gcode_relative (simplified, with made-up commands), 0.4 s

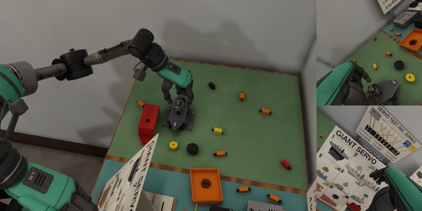R 486 -104 1053, 0 0 -100, 100 0 0, 96, tips 15 -12 123, 21 106 124, 4 106 125, -13 107 122, -28 104 102. L 620 364 899, 5 0 -100, -100 -1 -5, 23, tips 15 -20 124, 15 -73 126, 7 -44 68, -10 -41 60, -22 -40 53. Base. Camera 727 -358 1645, -16 67 -72, 98 22 -1

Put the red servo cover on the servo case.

T2 G91 G1 X-24.8 Y-8.9 Z26.4 A0.0 B0.7 C0.0 S39.3
T2 M100 (thumb) -0.8 5.1 0.0
T2 M100 (index) 0.0 -5.7 0.0
T2 M100 (middle) -0.1 0.1 3.2
T2 M100 (ring) 0.1 0.1 2.9
T2 M100 (little) -0.4 0.6 4.4
